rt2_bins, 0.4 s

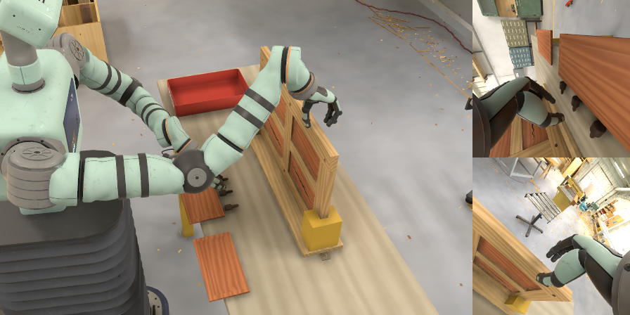R 652 -76 338, 0 0 -100, 99 14 0, 34, tips 13 16 105, 18 62 106, 4 63 105. L 433 45 56, 72 10 -69, -14 99 0, 14, tips 12 -21 105, 13 -58 106, 6 -37 57. Base. Camera 335 -989 1075, 10 74 -67, 99 -14 0

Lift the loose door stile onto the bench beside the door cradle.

0 128 128 128 128 128 128 148 128 128 128 128 128 128 128 128 128 128 128 129 128 128 128 209 128 129 128 128 126 128 128 128 131 128 128 128
